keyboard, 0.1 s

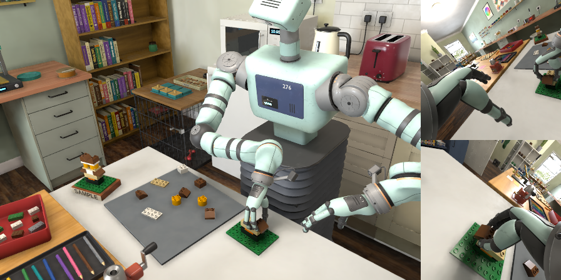R 111 674 724, 13 98 -14, -71 -1 -71, 27, tips 14 19 104, 18 58 105, 3 59 105. L 232 539 568, -35 91 20, 92 30 26, 81, tips 13 10 103, 18 -89 104, 3 -90 105. Base. Camera 739, -2 48 88, 100 5 0

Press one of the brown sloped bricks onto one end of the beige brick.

R> z3 thumb 0 -1 0 index 0 2 0 middle 0 2 0
